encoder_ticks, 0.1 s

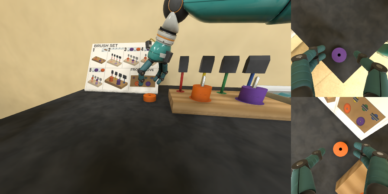R joints 99 47 -63 95 73 -74 120, 591 -18 85, 33 28 -90, 65 -76 0, 72, tips 0 -45 145, 12 44 147, -12 44 147. L joints 131 135 -117 135 -76 61 -123, 332 368 83, 24 -34 -91, -81 -59 0, 72, tips 0 45 145, 12 -44 146, -12 -44 146. Torso joints 410. Base. Head 0 20. Camera 193 0 160, 94 0 -34, 0 -100 0
3174,2580,1328,3130,2880,1210,3411,72,0,-45,145,12,44,147,-12,44,147,3539,3585,719,3586,1189,2746,646,72,0,45,145,12,-44,146,-12,-44,146,410,0,0,2048,2048,2276

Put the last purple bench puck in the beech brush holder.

3168,2580,1327,3131,2875,1214,3411,73,0,-45,145,12,45,147,-12,44,147,3532,3588,709,3585,1183,2736,637,73,0,46,145,12,-45,147,-12,-45,146,410,0,0,2048,2048,2276
